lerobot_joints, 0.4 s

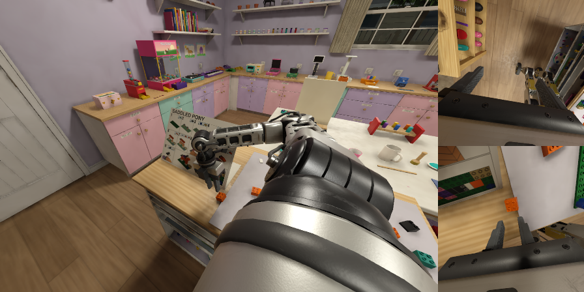R joints 18 76 -36 112 -103 89 121, 303 -382 87, -20 1 -98, -98 3 20, 29. L joints -5 114 19 107 117 -95 23, 351 395 377, 0 0 -100, 0 -100 0, 110. Torso joints 432. Base. Head -58 36. Camera 86 -74 561, 43 -69 -59, -85 -53 0
{"right_j1.pos": 18.0, "right_j2.pos": 75.8, "right_j3.pos": -35.7, "right_j4.pos": 111.5, "right_j5.pos": -102.9, "right_j6.pos": 89.5, "right_j7.pos": 121.2, "right_grip.pos": 26, "left_j1.pos": -5.1, "left_j2.pos": 114.5, "left_j3.pos": 18.8, "left_j4.pos": 106.6, "left_j5.pos": 117.2, "left_j6.pos": -94.7, "left_j7.pos": 23.0, "left_grip.pos": 100, "t1.pos": 431.9, "forward.pos": 0.0, "left.pos": 0.0, "turn_left.pos": 0.0, "pan.pos": -58.1, "tilt.pos": 35.9}

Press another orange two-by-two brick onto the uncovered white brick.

{"right_j1.pos": 19.9, "right_j2.pos": 69.4, "right_j3.pos": -39.1, "right_j4.pos": 100.2, "right_j5.pos": -104.1, "right_j6.pos": 95.6, "right_j7.pos": 114.6, "right_grip.pos": 26, "left_j1.pos": -5.1, "left_j2.pos": 114.5, "left_j3.pos": 18.8, "left_j4.pos": 106.7, "left_j5.pos": 117.2, "left_j6.pos": -94.7, "left_j7.pos": 23.0, "left_grip.pos": 100, "t1.pos": 432.0, "forward.pos": 0.0, "left.pos": 0.0, "turn_left.pos": 0.0, "pan.pos": -58.0, "tilt.pos": 35.9}
